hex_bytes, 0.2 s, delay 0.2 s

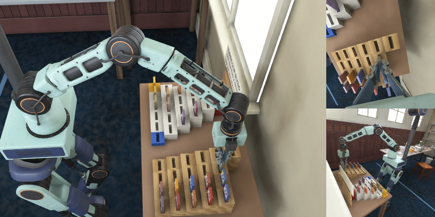R 210 1010 598, 0 100 0, 100 0 6, 8. Base. Camera 1153, 0 78 63, 100 0 0

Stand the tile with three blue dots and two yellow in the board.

93372876E800800800FFF800800800
